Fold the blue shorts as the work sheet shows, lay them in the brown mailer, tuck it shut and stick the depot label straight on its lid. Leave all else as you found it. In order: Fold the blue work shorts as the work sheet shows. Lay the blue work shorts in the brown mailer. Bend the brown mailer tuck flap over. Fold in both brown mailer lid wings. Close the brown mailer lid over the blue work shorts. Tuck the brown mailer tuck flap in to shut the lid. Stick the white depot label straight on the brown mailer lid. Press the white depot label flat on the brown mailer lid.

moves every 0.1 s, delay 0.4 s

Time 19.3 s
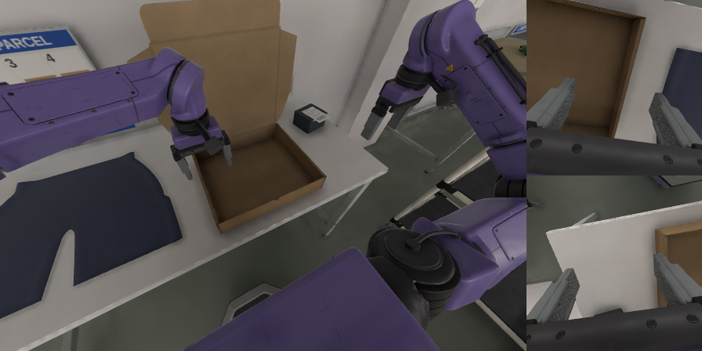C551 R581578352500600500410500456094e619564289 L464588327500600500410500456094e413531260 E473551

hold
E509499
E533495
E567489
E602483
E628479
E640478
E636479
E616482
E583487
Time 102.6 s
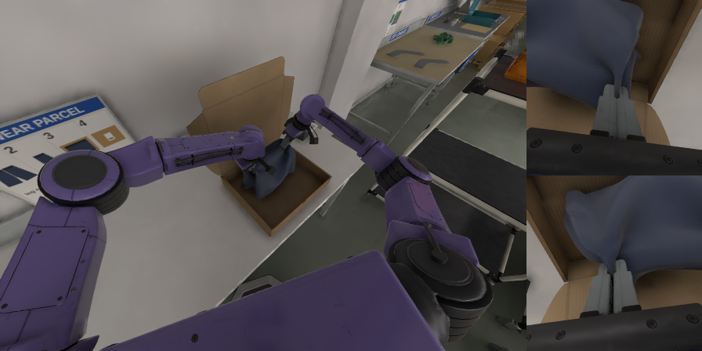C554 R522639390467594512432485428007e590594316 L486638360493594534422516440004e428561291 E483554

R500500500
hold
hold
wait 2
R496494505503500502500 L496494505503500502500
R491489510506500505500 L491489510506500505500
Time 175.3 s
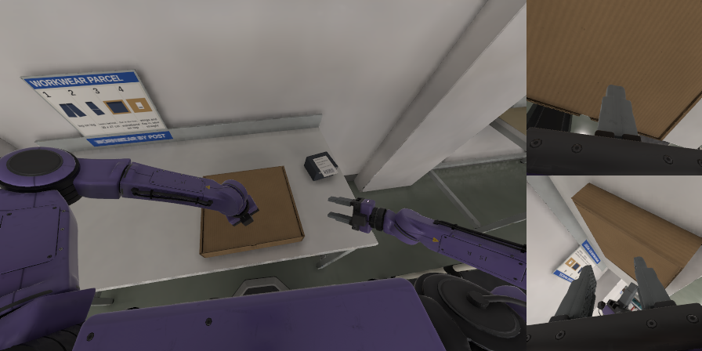C554 R558643319428548550506576435049e631565234 L487654315516598512581480554000e404563296 E494554

L498493534495473502500
L498495535495473502500e517498507
L498496535496473502500
L498496534496473502500
L498496534496473502500
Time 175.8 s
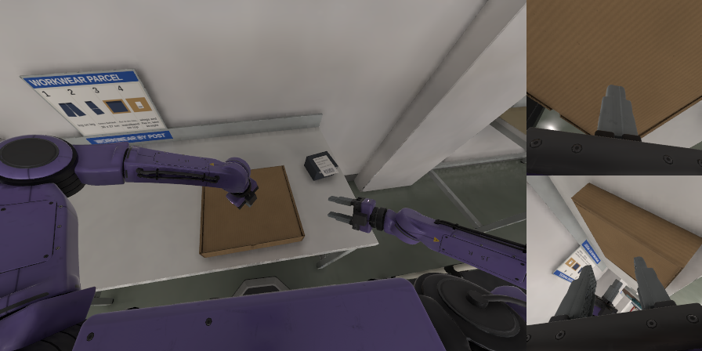C554 R558643319428548550506576435049e631565234 L486648328510599510558486580000e409558298 E494554

L498496534495473502500
L499496534495473502500
L499496534495473502500e523506507
L499495534496473502500
L499495532496474501500
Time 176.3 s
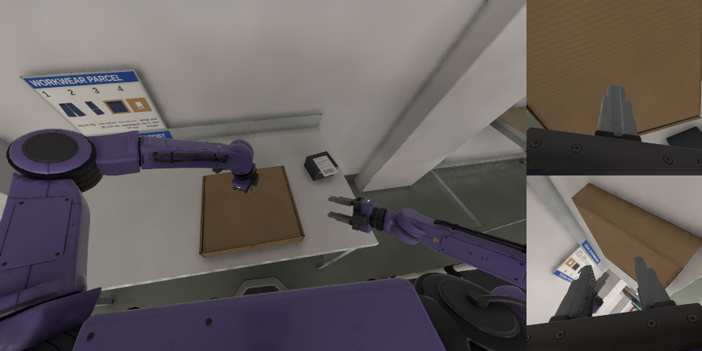C554 R558643319428548550506576435049e631565234 L485647339505600507531492595000e414558300 E494554

L499496524498480501500
hold
hold
hold
hold
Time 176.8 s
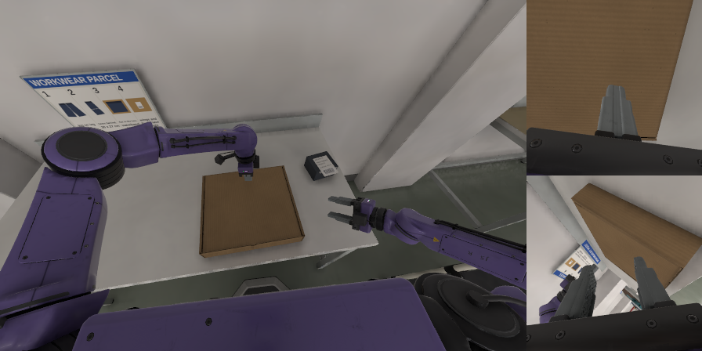C554 R558643319428548550506576435049e631565234 L485645353500600501493499600000e425560303 E494554

L500500500500500500500
hold
L500500500
hold
R501502501498502500500
R503504502496504501500
